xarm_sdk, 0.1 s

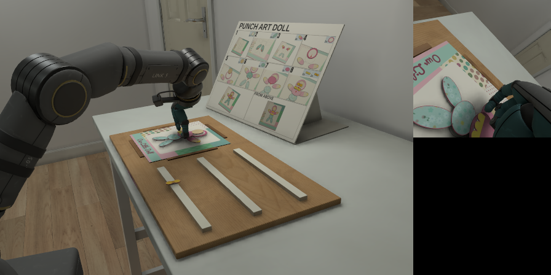R 440 371 804, 0 1 -100, -7 100 1, 27, tips 13 12 90, 13 67 91, 5 37 62. Camera 334 -497 1129, 18 91 -36, 97 -22 -7
arm.set_servo_cartesian([440.1, 370.9, 804.1, 179.6, 0.2, -176.2])
arm.set_gripper_position(286)
arm.move_thumb(13.4, 12.2, 90.2)
arm.move_index(13.4, 67.0, 91.2)
arm.move_middle(5.4, 36.9, 61.9)

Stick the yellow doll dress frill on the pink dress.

arm.set_servo_cartesian([440.4, 371.5, 809.6, 179.6, 0.2, -176.2])
arm.set_gripper_position(288)
arm.move_thumb(13.4, 12.2, 90.1)
arm.move_index(13.1, 67.5, 91.1)
arm.move_middle(5.4, 36.9, 62.0)
